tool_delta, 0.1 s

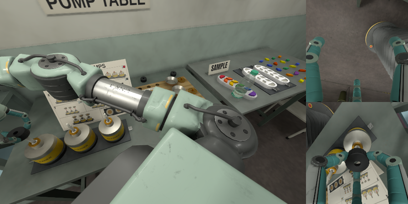R -492 379 186, 0 100 0, -60 0 80, 43, tips 0 -28 146, 25 16 145, -26 14 146. L -455 380 -195, 1 100 0, 35 0 94, 142, tips 0 82 147, 71 -41 147, -71 -41 147. Base. Head -50 48. Camera 567, 0 74 67, 100 0 0

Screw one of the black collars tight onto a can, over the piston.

R500500519500500500486t500533482i462477473m540476471 L500500500 B500500500
